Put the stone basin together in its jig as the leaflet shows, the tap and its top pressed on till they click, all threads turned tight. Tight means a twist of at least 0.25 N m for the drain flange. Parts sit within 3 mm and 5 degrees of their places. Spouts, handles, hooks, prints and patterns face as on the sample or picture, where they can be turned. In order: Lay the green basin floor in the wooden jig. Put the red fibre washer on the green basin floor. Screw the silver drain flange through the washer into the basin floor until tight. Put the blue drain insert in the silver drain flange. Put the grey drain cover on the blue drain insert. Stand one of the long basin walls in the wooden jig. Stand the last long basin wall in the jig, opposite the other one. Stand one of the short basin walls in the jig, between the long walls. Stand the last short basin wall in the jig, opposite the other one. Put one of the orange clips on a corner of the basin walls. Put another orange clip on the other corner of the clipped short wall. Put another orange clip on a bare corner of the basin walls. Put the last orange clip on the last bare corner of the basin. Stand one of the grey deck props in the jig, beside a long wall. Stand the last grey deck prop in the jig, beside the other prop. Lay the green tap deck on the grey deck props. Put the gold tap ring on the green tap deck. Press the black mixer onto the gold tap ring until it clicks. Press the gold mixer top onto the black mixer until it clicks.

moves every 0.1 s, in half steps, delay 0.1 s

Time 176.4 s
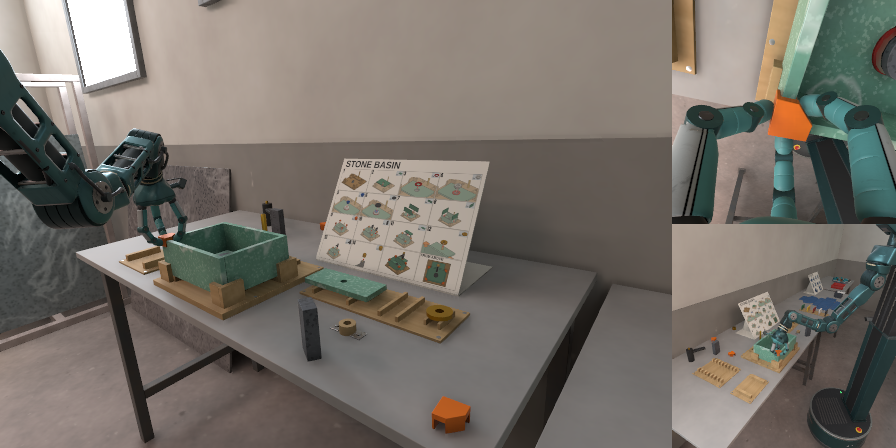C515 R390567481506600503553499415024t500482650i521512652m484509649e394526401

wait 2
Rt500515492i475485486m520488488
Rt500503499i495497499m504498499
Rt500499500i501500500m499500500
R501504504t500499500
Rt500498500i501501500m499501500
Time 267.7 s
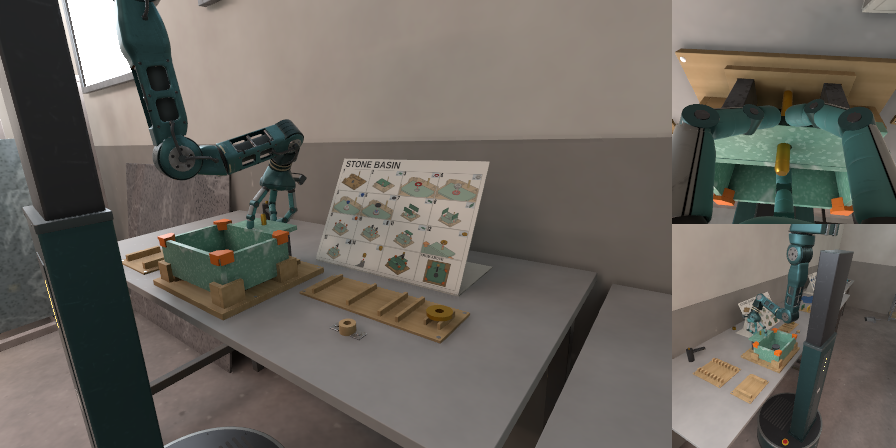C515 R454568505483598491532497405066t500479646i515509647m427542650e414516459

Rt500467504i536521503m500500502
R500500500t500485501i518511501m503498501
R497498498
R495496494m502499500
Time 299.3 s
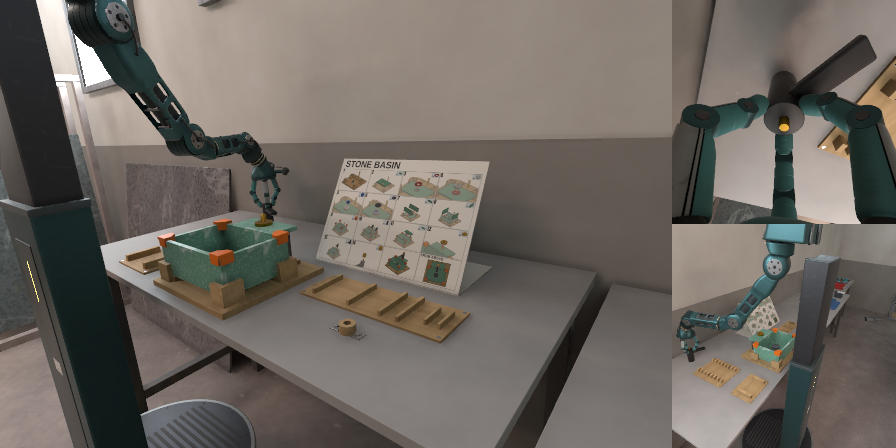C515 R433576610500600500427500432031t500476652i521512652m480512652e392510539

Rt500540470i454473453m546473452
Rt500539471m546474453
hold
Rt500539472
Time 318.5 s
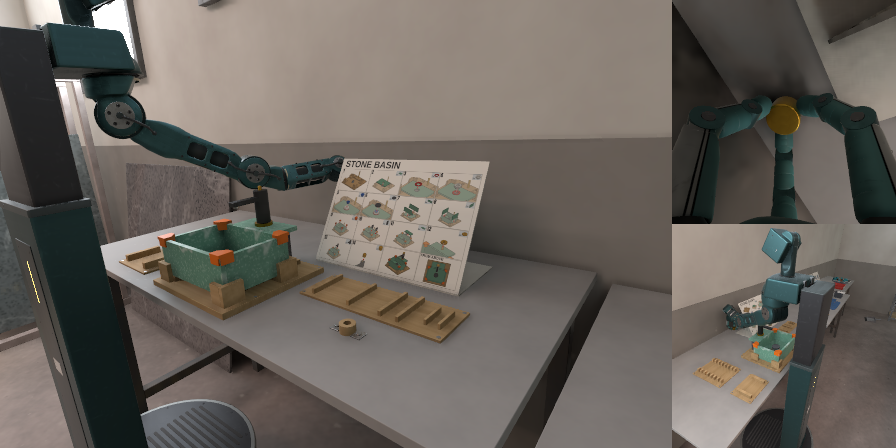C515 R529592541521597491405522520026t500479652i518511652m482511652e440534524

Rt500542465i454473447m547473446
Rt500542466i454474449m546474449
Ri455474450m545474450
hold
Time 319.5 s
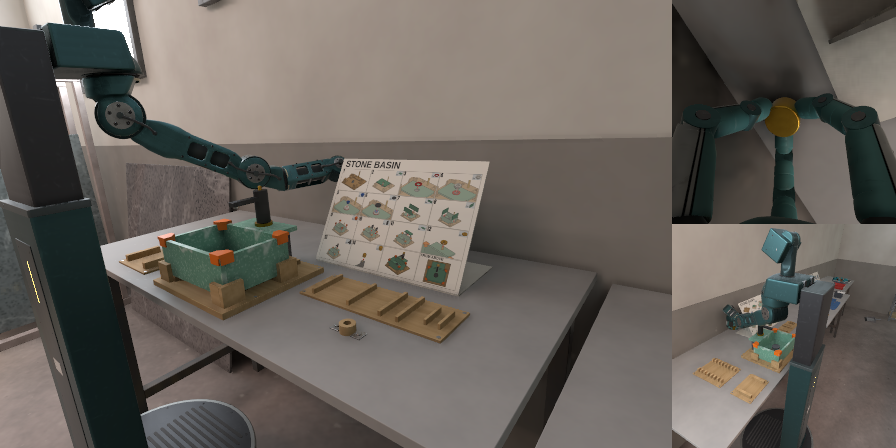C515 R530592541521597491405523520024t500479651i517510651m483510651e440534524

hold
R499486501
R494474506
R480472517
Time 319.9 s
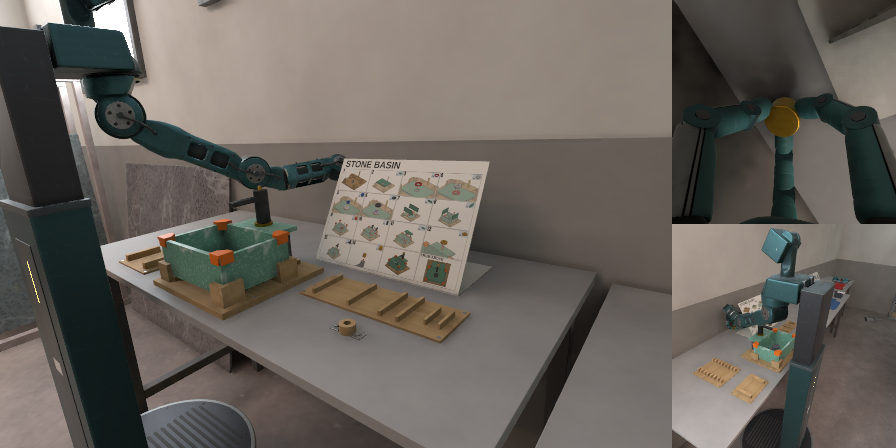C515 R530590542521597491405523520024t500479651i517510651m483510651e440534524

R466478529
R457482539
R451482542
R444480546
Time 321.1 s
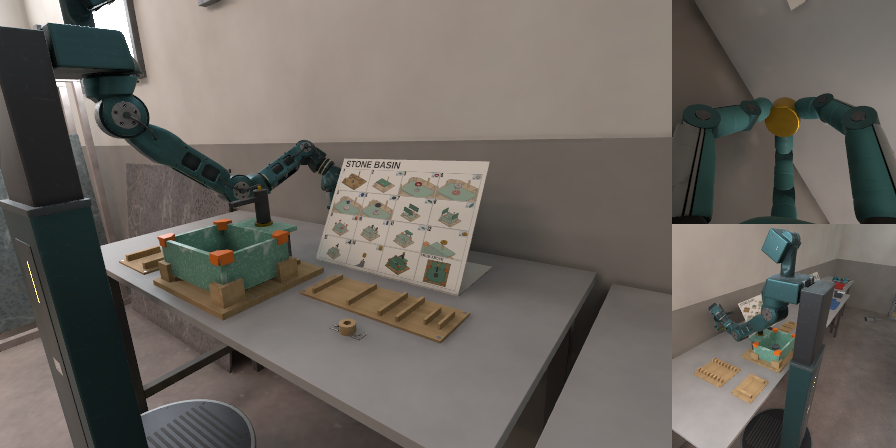C515 R504579562522597491405523520024t500479651i517510651m483510651e424547533

Ri456473450m544473450
Ri456473451m544473450
R500494500i456473451m544473450
R500484500i456473451m544472450e500486500
R500472500i456473451m544472451e500472500
R500462500i456473451m544472451e499462499
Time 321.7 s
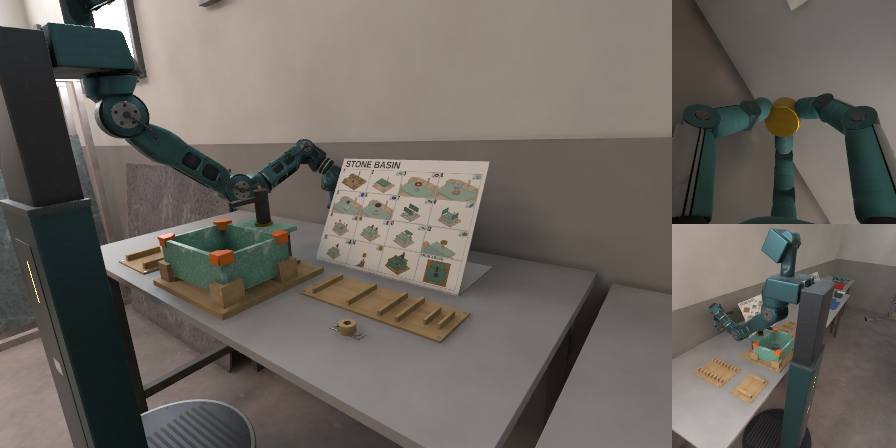C515 R504578562521597491405523520024t500479651i517510650m483510651e424546533

R500454500i456472451m544472450e500458500
R500448500i456472451m544472450e501456501
R500448500i456472451m544472450e501458501
R500458500i456472451m544472451e500460500
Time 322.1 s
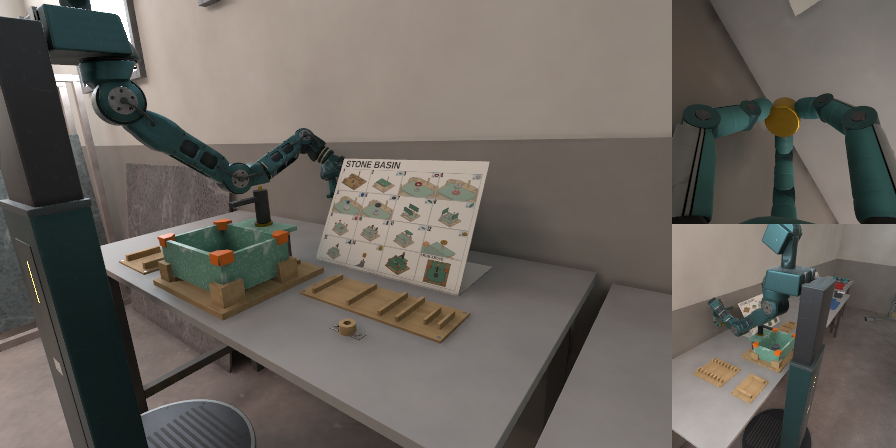C515 R504567562522597491405523520024t500479651i517510651m483510651e425535533

R500460500i456472450m544472450e499460499
R499458499i456472451m544472450e499460499
R499458499i456472451m544472450e499460499
R500458500i456472451m544472450e500458500
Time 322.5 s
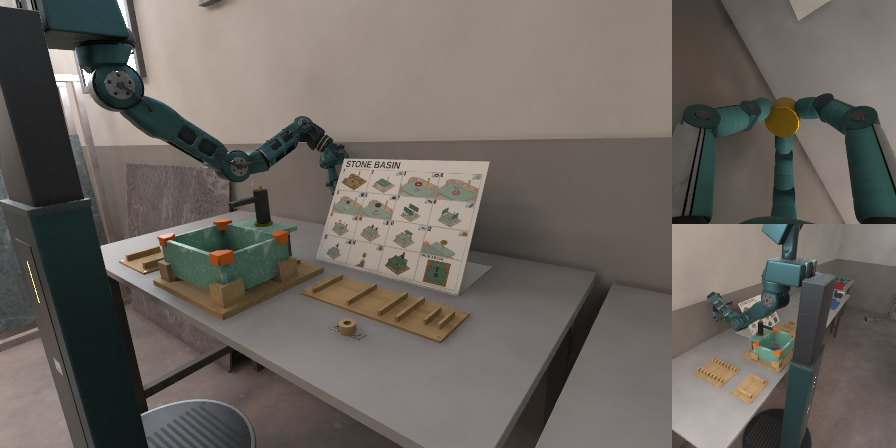C515 R504559562522597491405523520024t500479651i517510651m483510651e425527533

R500460500i456472450m544472450e500458500
R500456500i456472451m544472451e500458500
R500458500i456472451m544472451e499460499
R500460500i456472451m544472451e499460499
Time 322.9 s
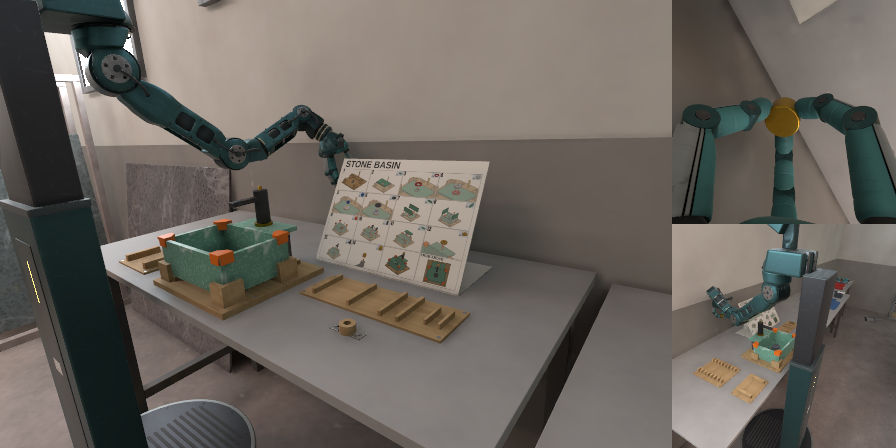C515 R504550562522597491405523520024t500479651i517510651m483510651e425518533

R500460500i456472450m544472450e499460499
R500458500i456472450m544472450e500460500
R499460501i456472450m544472450e499462499
R499460501i456472451m544472451e499460499
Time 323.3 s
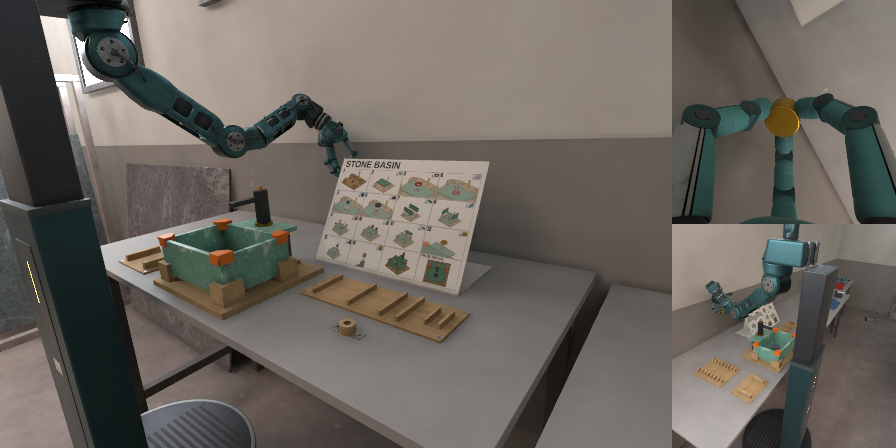C515 R505541562522597491405523520024t500479651i517510650m483510651e425510533

R499460499i456472451m544472451e499460499
R500456500i456472451m544472451e500458500
R500458500t500542467i456472450m544472450e500460500
R500462500i456472450m544472450e499462499
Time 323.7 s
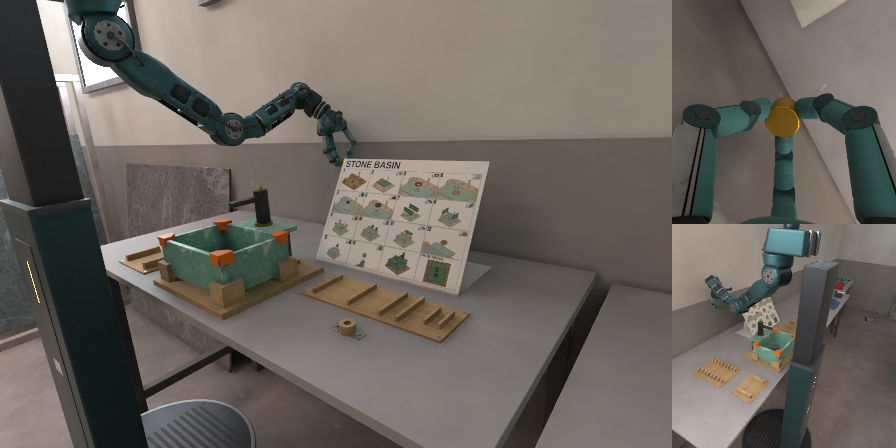C515 R504534562522597491405523520024t500479651i517510651m483510651e425503533

R499468499i456472451m544472451e497464497
R500476500i456472451m544472451e497468497
R500488500i456472451m544472451e499482499
Ri456472451m544472451
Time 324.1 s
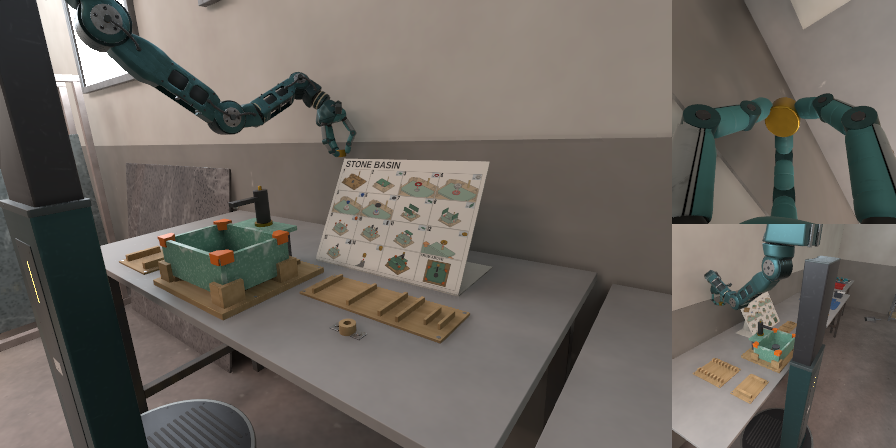C515 R504527562522597491405523520024t500479651i517510651m483510651e424495533

Ri456472451m544472451
Ri456472451m544472450
Ri456472451m544472450
Ri456472451m544472451
R489498489500502500500i457472451m544472451
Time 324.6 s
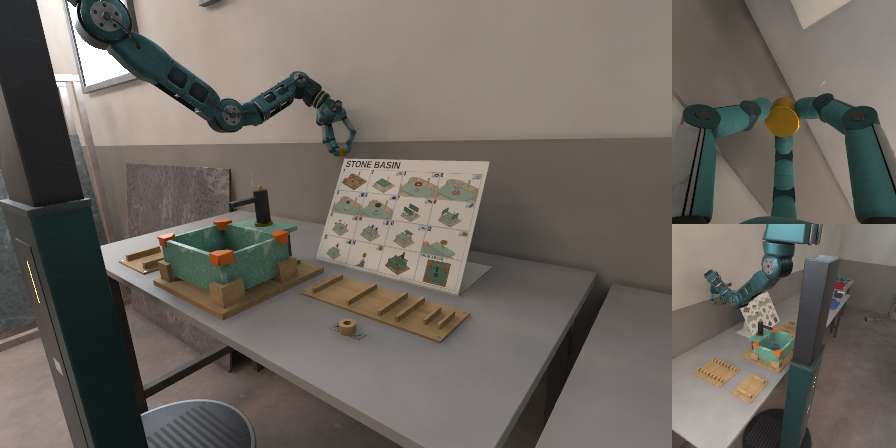C515 R504527562522597491405523520024t500479651i517510651m483510651e424495533

R477498475500506500500i457472451m544471450
R457500452500512500500i457472451m544471450
R443502433501516501500i457472451m543471450
R430504420501518501500i457472451m543471450
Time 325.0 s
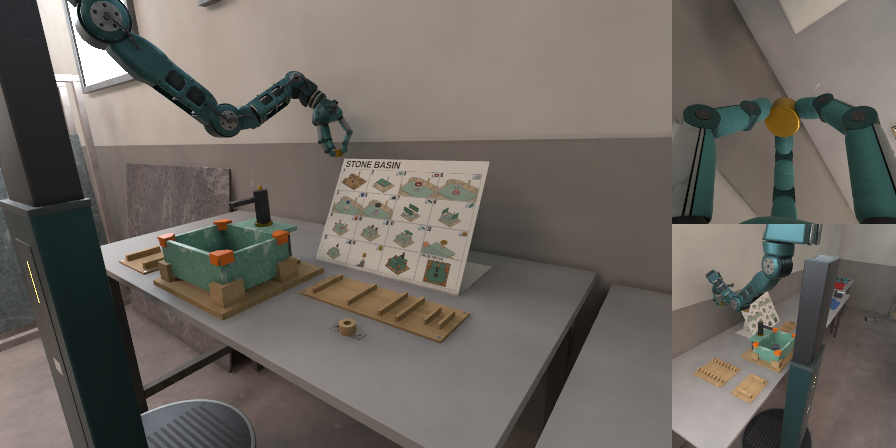C515 R498527555521597490406523525024t500479651i517510650m483510651e419503528

R426502416500520500500i457472451m543471450
R424502415499522501500i457472451m543471451
R426504416500522503500i457472451m543471451
R427504414500522503500i457472451m543471451
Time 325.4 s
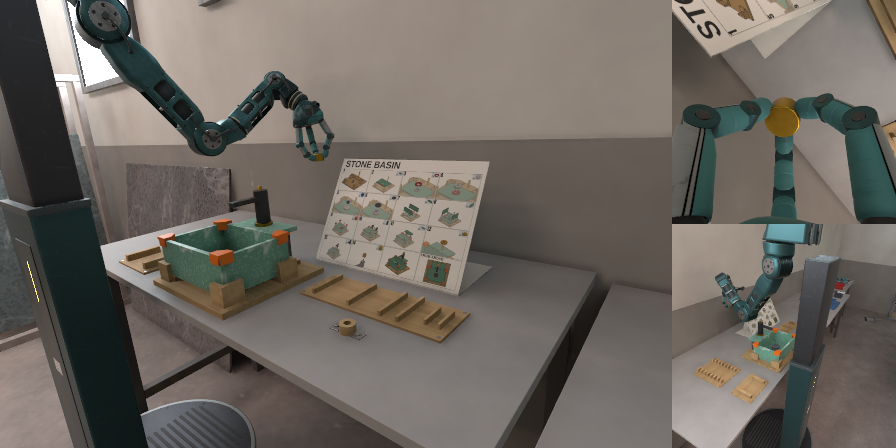C515 R483528538520597488411523539024t500479651i517510650m483510651e409513519

R426504413499520501500i457472451m543471451
R424504415499520501500i457471451m543471451
R424504415499522501500i457471451m543471451
R426504416499522501500i457471451m543471451
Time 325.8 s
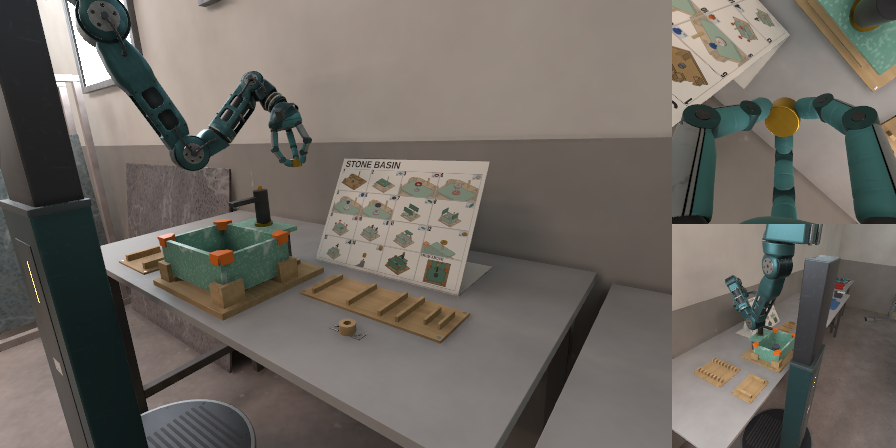C515 R467529520517598486417522552024t500479651i517510650m483510651e398520510

R428504416499520501500i457471451m543471451
R434504424499518501500i457471451m543471451
R444506437497516500500i457471451m543471451
R460514455497512500500i457471451m543471451
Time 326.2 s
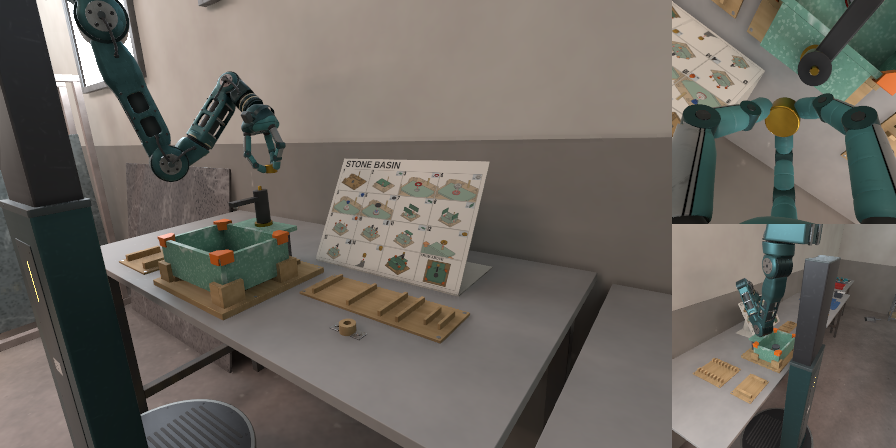C515 R453530503515598484425522562024t500479651i517510650m483510651e387524502

R477524475i457471451m543471451
R493522490500504500500i457471451m543471451
Ri457471451m543471451
Ri457471451m543471451
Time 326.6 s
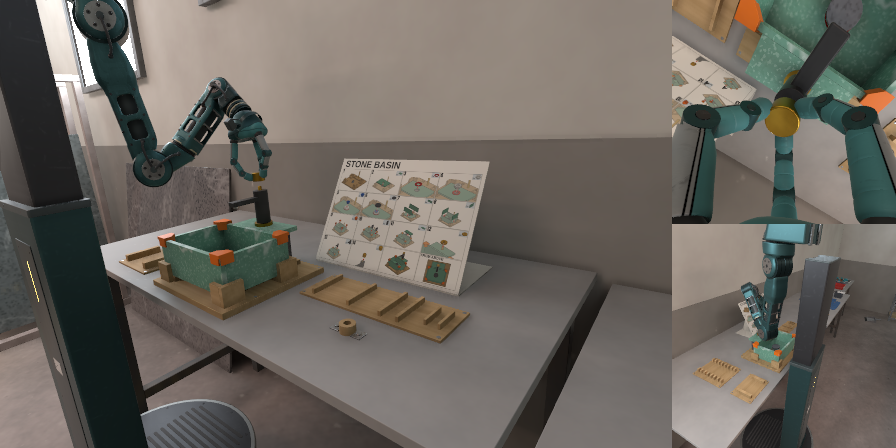C515 R449534498515597483428523566024t500479651i517510650m483510651e382525499

Ri457471451m543471451
Ri457471451m543471451
R497500500501500501500i457471452m543471451
R497502500504500501500i457471452m543471451
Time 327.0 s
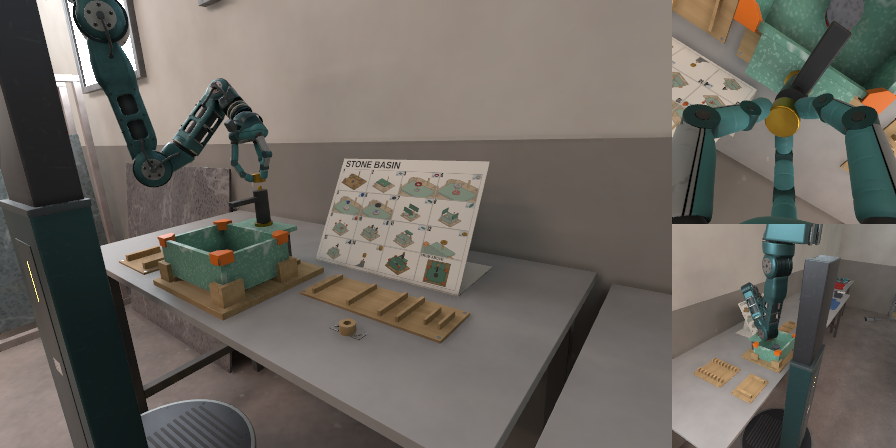C515 R449534498514597483428522566024t500479651i517510651m483510651e382525499

R497506500504500501500i457471452m543471451
R499510499i457471452m543471451
R499510499i457471452m543471451
R500510500i457471452m543471451
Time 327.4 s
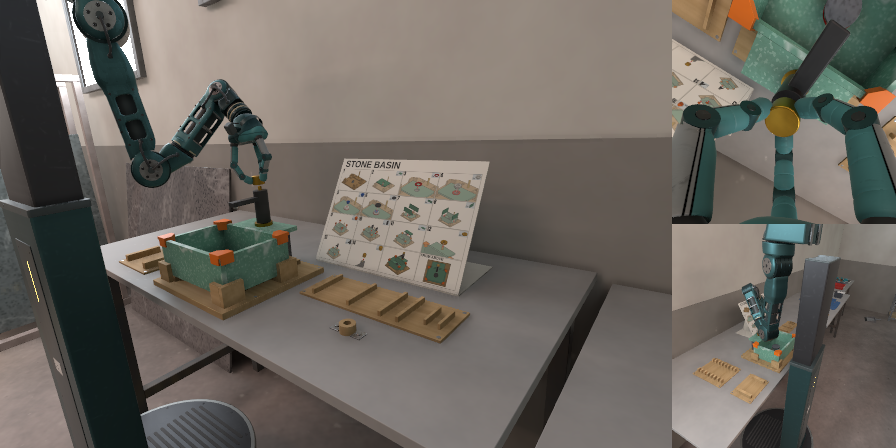C515 R448536498514598485428520566024t500479651i517510651m483510651e381525499

R500510500i457471452m543471451
R500510500i457471452m543471451
R500510500i457471452m543471452
R500512500i457471452m543471451
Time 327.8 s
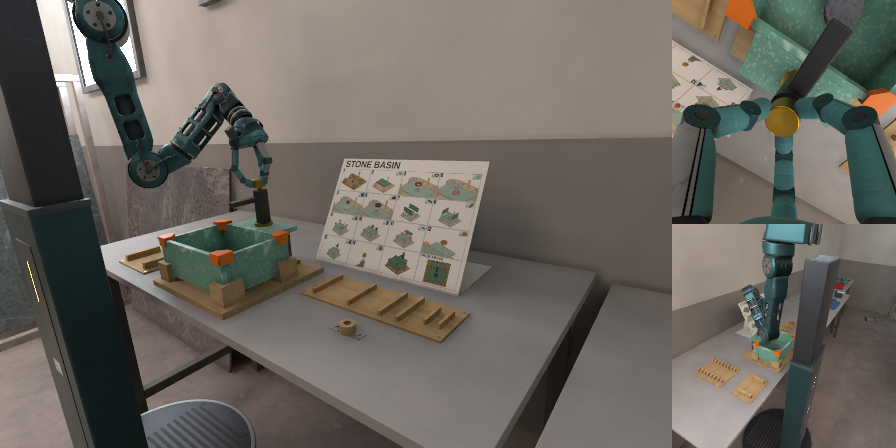C515 R448538498514598485428520566024t500479651i517510651m483510651e379525498

R499508499i457471452m543471451
Ri457471452m543471451
Rt500542468i458471452m543471452
Ri458471452m543471451
Ri458471452m543471451
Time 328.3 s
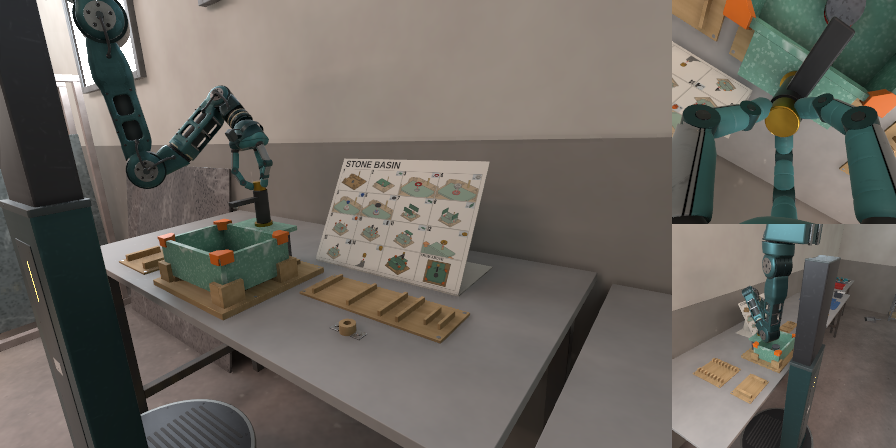C515 R448539499514598485428520566024t500479651i517510650m483510651e379525498

R499506499t500542467i458471452m543471451
R499514499i458471452m543471451
R499520499t500541468i458471453m542471452
R500526500i458471454m542471453
R500530500i455474451m545474450
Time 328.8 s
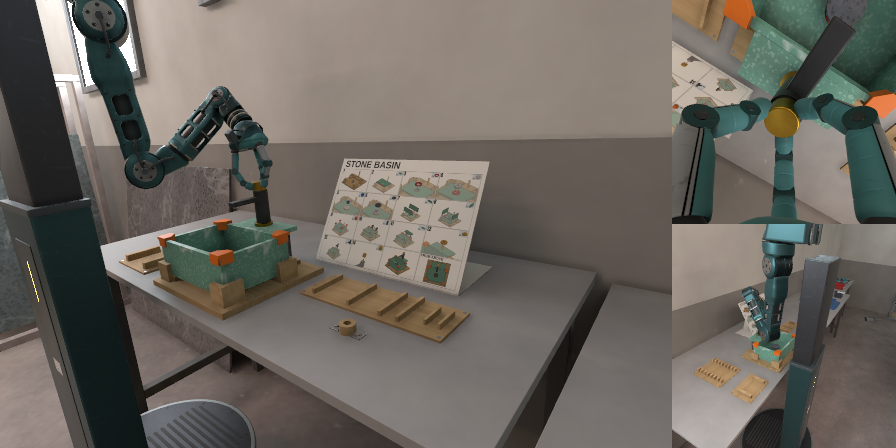C515 R448539499515598485428521566024t500479650i517510650m483510650e378525497

R499532499
R500532497
hold
R500526497i455474452m545474452
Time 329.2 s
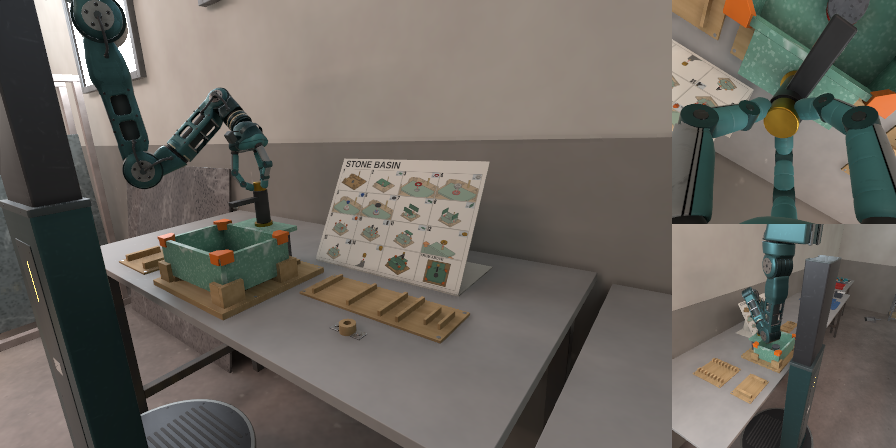C515 R448540499516598485429522567024t500478650i517510649m484509649e378525497

R500518497
R500512497
R500506497
R499504499
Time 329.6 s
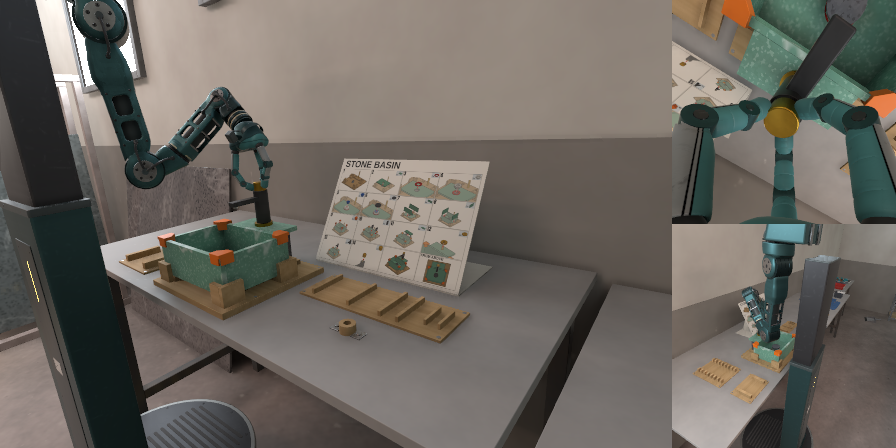C515 R448540499514598485428521567023t500478650i517510649m484509650e378525498

hold
hold
R499500499
R500498500
R500496500
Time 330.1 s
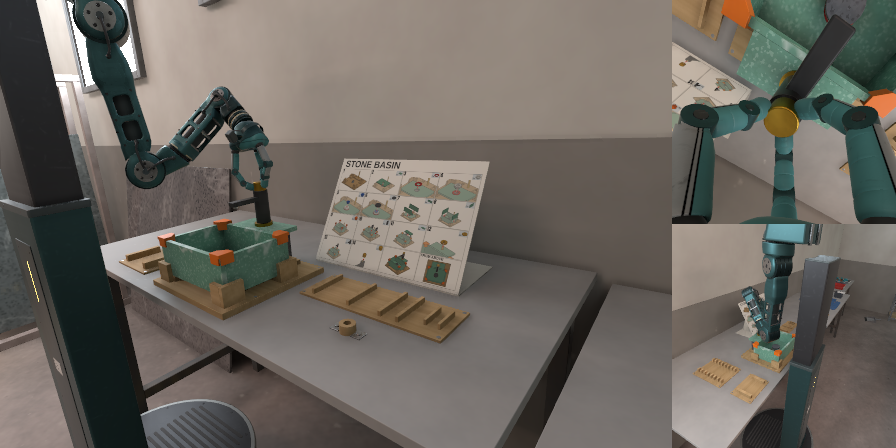C515 R448540499514598485428520567023t500478650i517510650m484509650e378525498

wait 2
R499498499t500524487i472484480m528484480
R499500499t500499500i499500500m501500500
Ri500500501m500500501
Rt500499500i501500500m499500500
R500502500t500499499m500500499
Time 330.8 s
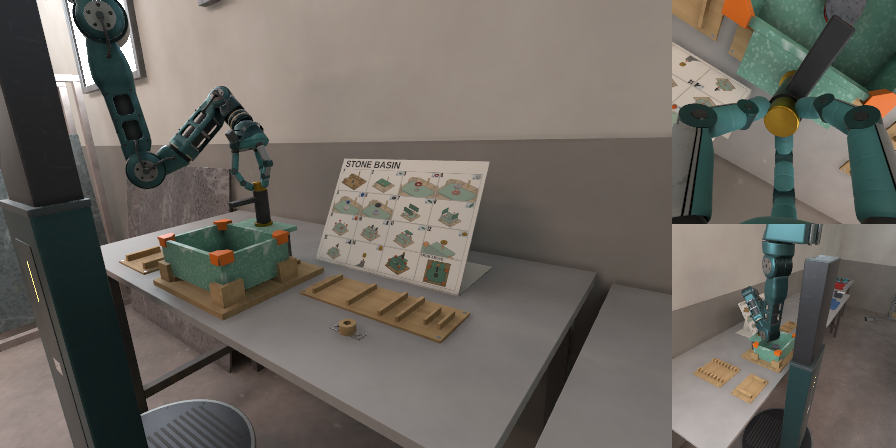C515 R448540499514598485428520566029t500475651i519511651m481511651e378525498

Rt500499499i501501499m499500499
hold
R500500500t500499500
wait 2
Rt500497501i504503501m495503501
Rt500497502i506503502m494503502
Rt500496502i506503502m494503502
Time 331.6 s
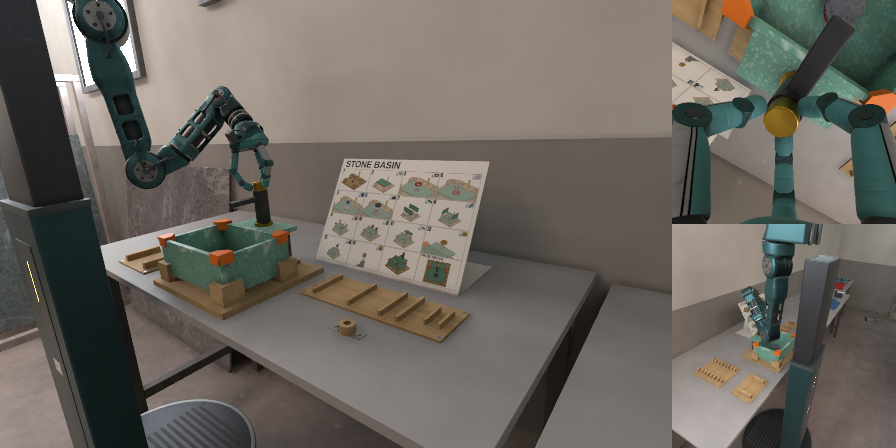C515 R448540499514598485428520566037t500472651i522513651m477513651e378525498

Ri504502501m496502501
hold
Rt500499500
Ri501501500
Rt500499500
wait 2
Rm499500500
hold
R500502500
hold
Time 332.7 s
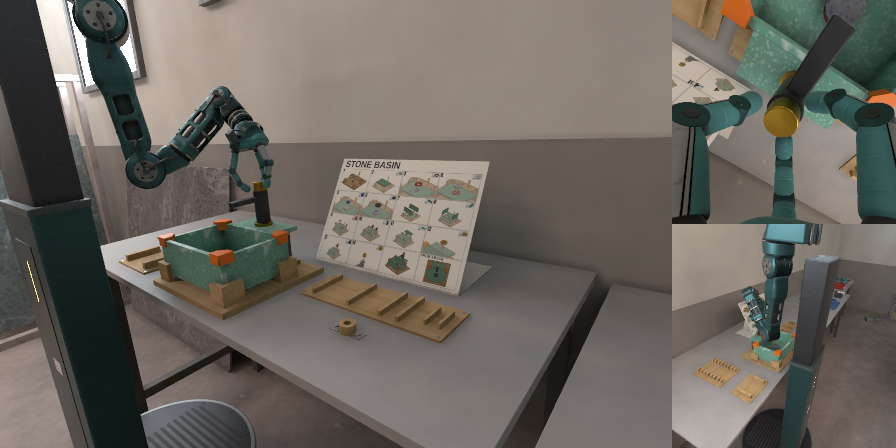C515 R448540499514598485428520566046t500469652i527516652m473516652e378525498

hold
hold
R500484500t500494500i505503500m495503500
R501466499t500488500i510506500m490506500
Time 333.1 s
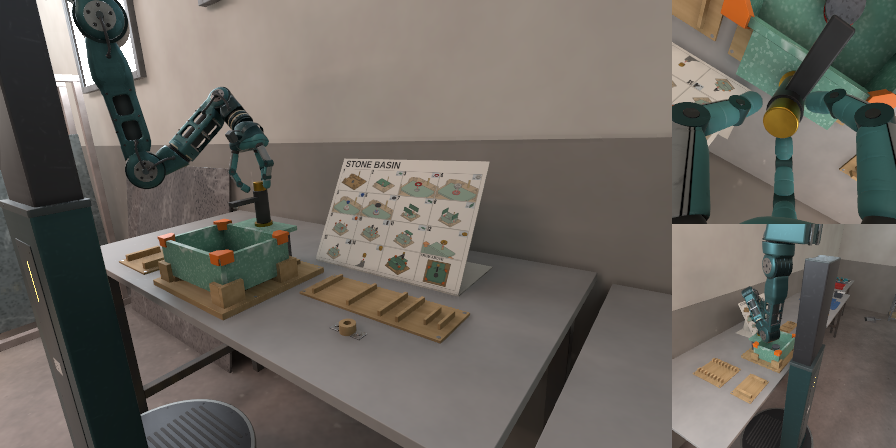C515 R448539499514598485428520566048t500468652i528516652m472516652e379525498

R506452494t500487500i512507500m489507500
R515446487499498501500
R535448470499496501500
R550452454499494501500
